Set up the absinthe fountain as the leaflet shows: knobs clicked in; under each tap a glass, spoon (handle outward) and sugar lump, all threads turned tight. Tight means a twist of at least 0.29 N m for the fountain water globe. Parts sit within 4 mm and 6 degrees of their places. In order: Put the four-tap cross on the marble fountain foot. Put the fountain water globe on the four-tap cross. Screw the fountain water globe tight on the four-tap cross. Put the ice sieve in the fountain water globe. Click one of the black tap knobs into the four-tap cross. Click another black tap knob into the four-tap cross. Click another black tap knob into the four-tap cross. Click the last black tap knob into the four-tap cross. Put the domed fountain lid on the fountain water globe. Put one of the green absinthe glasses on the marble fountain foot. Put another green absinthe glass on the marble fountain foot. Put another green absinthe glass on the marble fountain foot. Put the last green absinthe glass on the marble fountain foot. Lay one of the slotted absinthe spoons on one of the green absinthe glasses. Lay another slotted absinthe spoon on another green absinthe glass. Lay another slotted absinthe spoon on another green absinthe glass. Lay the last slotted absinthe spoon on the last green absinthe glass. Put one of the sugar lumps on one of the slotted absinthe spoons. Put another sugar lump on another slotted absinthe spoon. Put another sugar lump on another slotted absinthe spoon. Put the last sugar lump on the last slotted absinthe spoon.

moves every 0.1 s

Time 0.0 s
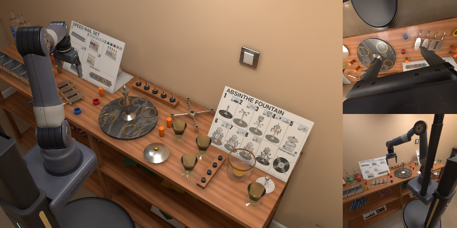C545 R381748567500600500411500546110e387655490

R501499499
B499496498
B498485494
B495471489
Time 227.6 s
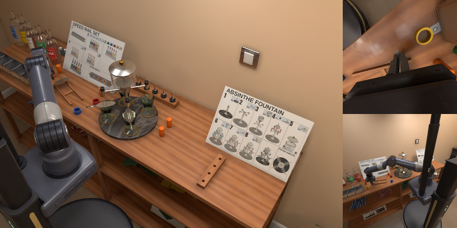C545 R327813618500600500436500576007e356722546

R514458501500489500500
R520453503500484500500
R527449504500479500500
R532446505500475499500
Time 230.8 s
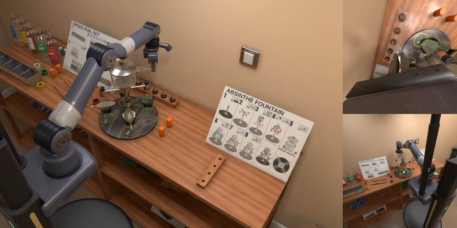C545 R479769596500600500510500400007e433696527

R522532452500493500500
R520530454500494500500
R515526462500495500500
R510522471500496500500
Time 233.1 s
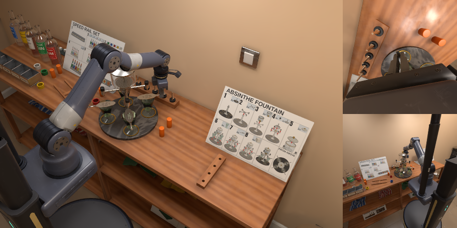C545 R488789573497600499522500403007e439691517

R499502501499499506500
R499503501499499506500
R499503500499499504500
R500503500
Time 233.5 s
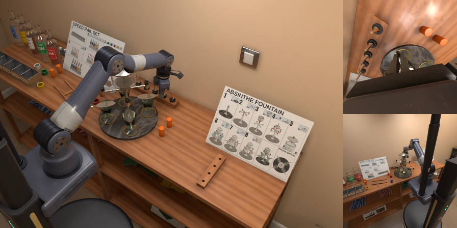C545 R488790573490599497524500403007e442695519

R500501499500500501500
R500500499500500501523
R500499499500500500500
hold
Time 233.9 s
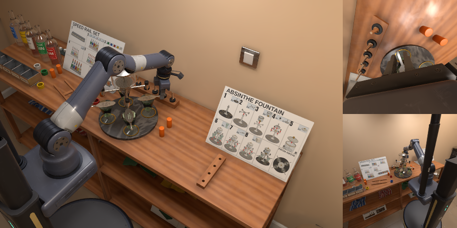C545 R488791573490599497524500403026e443696519

hold
hold
hold
R500492499
R500483500500501499500
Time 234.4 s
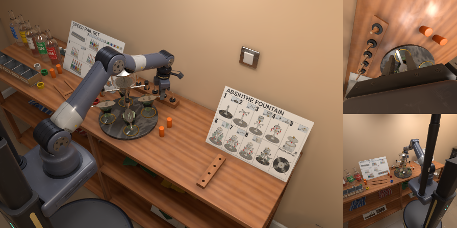C545 R488790573490599497524500403030e442695519

R503475502501504498500
R507471504501508496504
R512467506501513493500
R514466507501516491500
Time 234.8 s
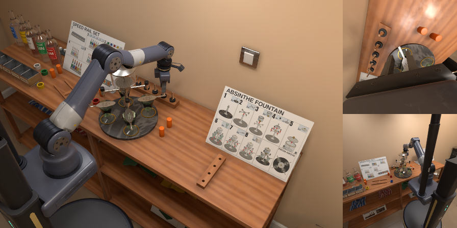C545 R491778575496600499512500401034e440691517

R516468508501517491500
R515473507500516492500
R512480506499513493500
R507487503499509495503
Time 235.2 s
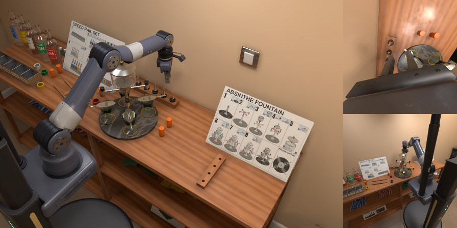C545 R498766579508600499488500401034e438690517

R503494501500504497500
hold
R500499499
hold
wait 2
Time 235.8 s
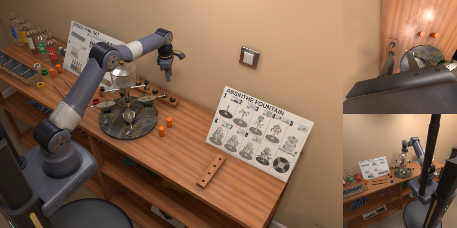C545 R499764579511599498485500401037e438690518

R499497499
R499490499e500492500
R500482499e500484500
R500478499e501480500
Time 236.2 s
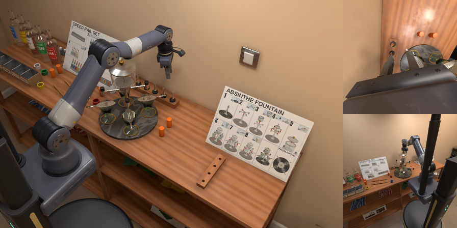C545 R499759579511599498485500401037e438686518

R500479499e501480500
R499483499e501482501
R499490499e501489500
hold
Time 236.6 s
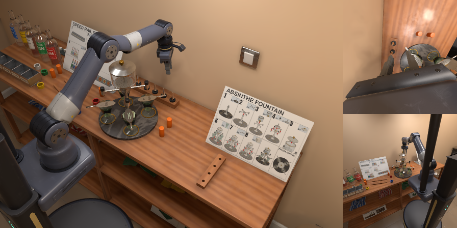C545 R499753579510599498485500401037e438679518

R500500499
hold
hold
B500501500
B500504500
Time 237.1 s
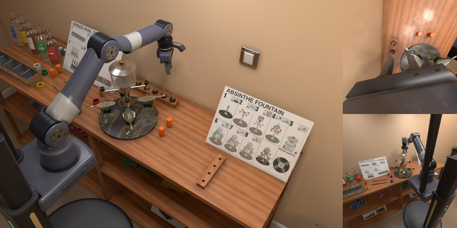C545 R499754579510599498485500401037e438679518

B500509500
B500514500
B500519500
B500525500
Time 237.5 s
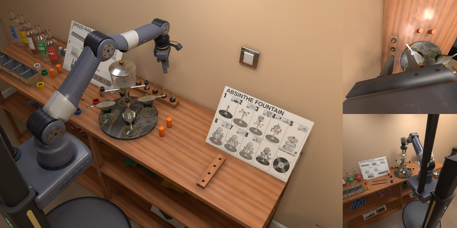C545 R494754582510599498485500401037e433679521

B501530500
B501534500
B500539500
B500544500
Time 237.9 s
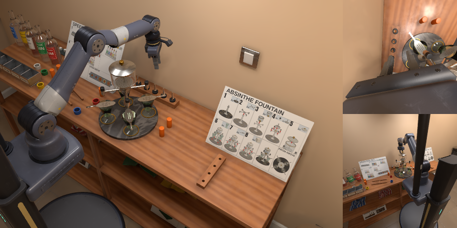C545 R483754591510599498485500401037e421679530

B501548501
B501552501
B501554500
B501559500
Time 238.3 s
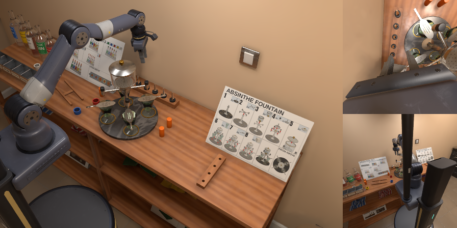C545 R464754605510599498485500401037e403679543

B500561500
B500565500
B501567500
B501568500
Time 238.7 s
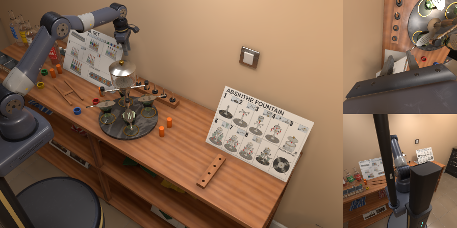C545 R441753621511599498485500401037e380679560

B501570501
B501573501
B501573500
B501574500
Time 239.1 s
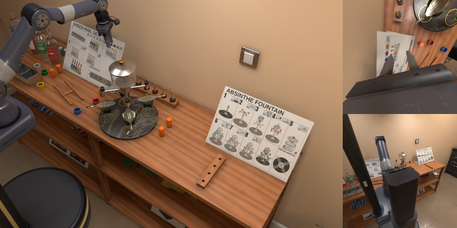C545 R415753640510599498485500401037e355679578

B501573500
B501574500
B500573500
B500572501
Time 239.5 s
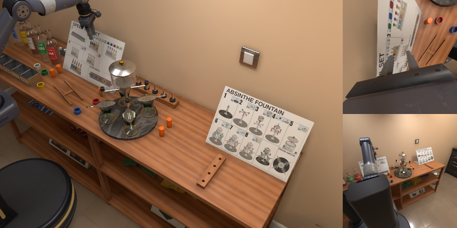C545 R389754659511599498485500401037e328679597

B501571501
B501569500
B501568500
B501565500
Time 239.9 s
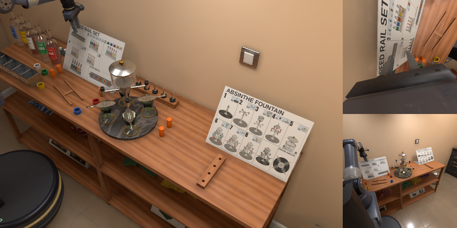C545 R364754677511599498485500401037e303679615

B501562500
B501559500
B500556500
B500553501
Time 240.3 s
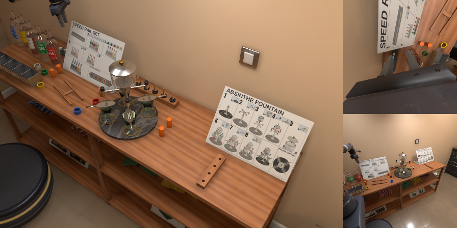C545 R343754693511599498485500401037e282679631

B501549501
B501544500
B500540500
B500535500
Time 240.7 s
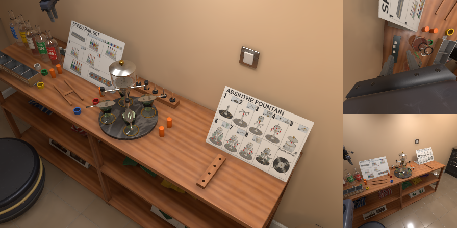C545 R326754705511599498485500401037e266679642

B501531500
B501527500
B500522500
B500515500
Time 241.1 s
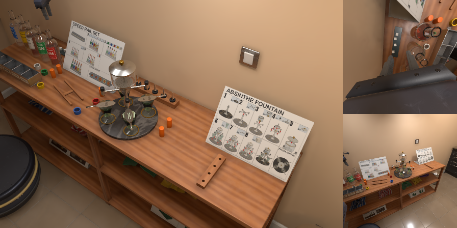C545 R316754712511599498485500401037e256679650

B500510500
B500505500
hold
hold
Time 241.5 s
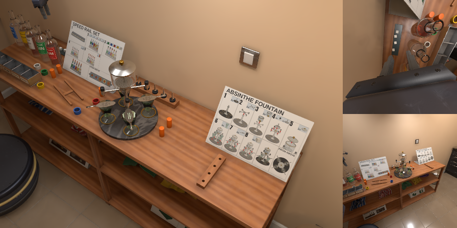C545 R314753713511599498485500401037e254679651

R506509503500507497500
R513520508499515494500
R516529510498518492500
R516533509497518492500
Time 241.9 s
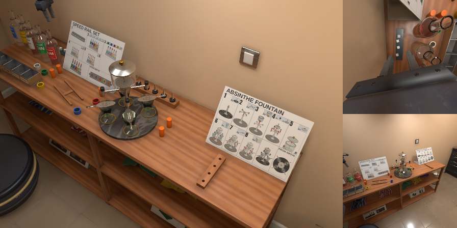C545 R319761716517598494468500405037e256687656

R513536506498515493500
R510539502498511495500
R506539499499506496500
R504538498499503497500
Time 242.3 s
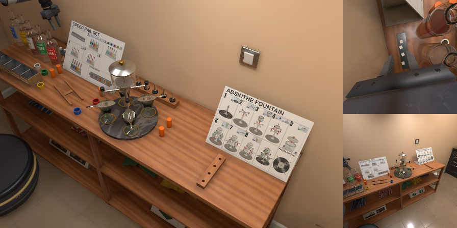C545 R324778718523596487452500412037e259700661

R504538498499502498500
R504538498499501498500
R503535498499501498500
R502529498500502498500
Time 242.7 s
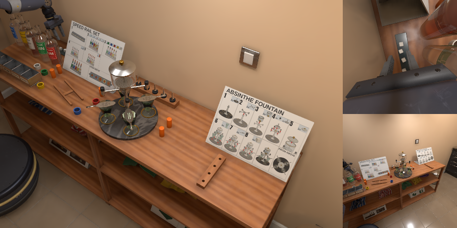C545 R326795717526595485450500413037e261710664

R501521498
R501513498
R501505499
R500501499
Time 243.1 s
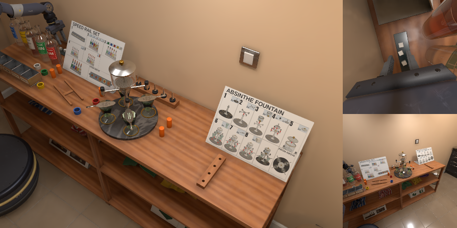C545 R326802717526595485449500414037e262715664

hold
hold
hold
R500508499
R501517499
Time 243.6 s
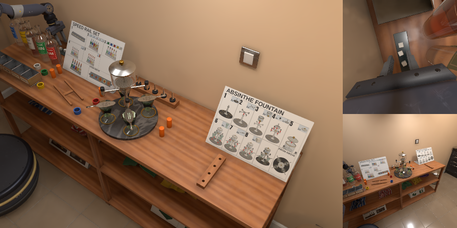C545 R326804717526595485449500414037e262715665

R501522499499501500500
R501522499
R500520500
R500516499
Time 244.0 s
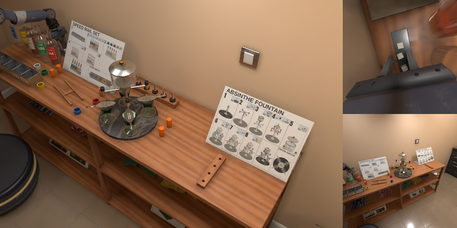C545 R327814717526595483448499415037e262725666

R500512499
R500508499
hold
hold
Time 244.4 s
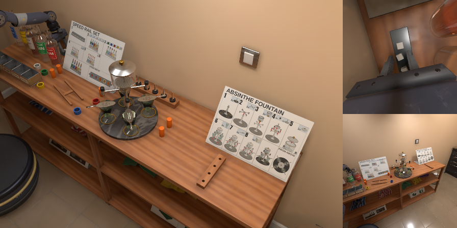C545 R327817717526595484448500415037e263728666

R499499499500500500474
hold
hold
hold
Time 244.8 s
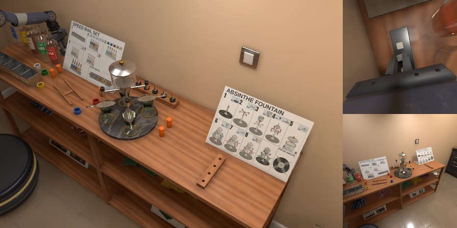C545 R327817717526595483448499415015e263728666

hold
hold
R500499499501500500495
hold
hold
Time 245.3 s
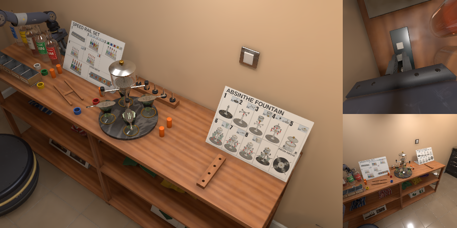C545 R327817717526595484448500415015e263728666

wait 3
R500491499
R500483499
R499475499
R498469499
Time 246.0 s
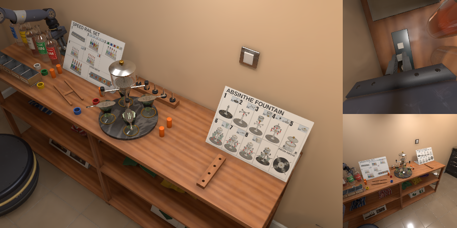C545 R327810717526595484448500415015e262722665

R497462500500499501500
R496458501500498501500
R495454501501498502500
R495450501501498502500
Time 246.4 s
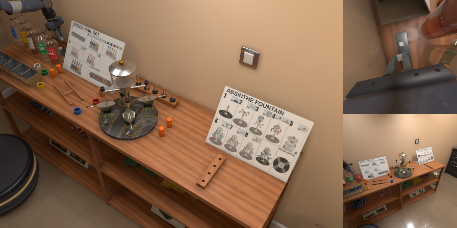C545 R325793718525596486450500413015e261709664

R495448499501498502500
R495450497501499502500
R500454490500503500500
R505458481499508499500
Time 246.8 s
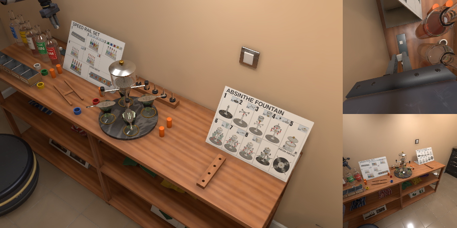C545 R324771716524596487450500413015e258696660

R511464469497513497500
R516468460496518495500
R517474458495519494500
R516480461495518495500
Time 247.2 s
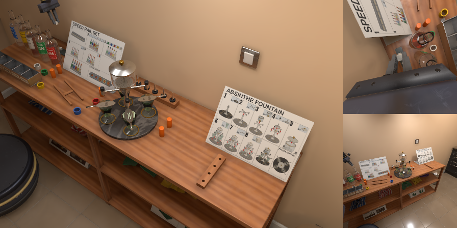C545 R330757701525594476431500428015e259688654

R511487471496513496500
R507491481497508498500
R503495490498504499500
hold
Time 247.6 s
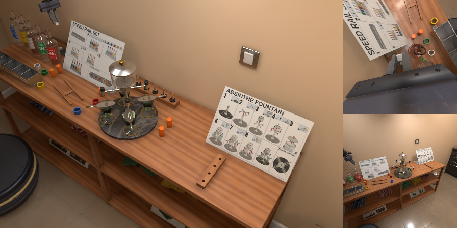C545 R334753692525592468421500438015e261686651

hold
hold
B500498500
B500492500
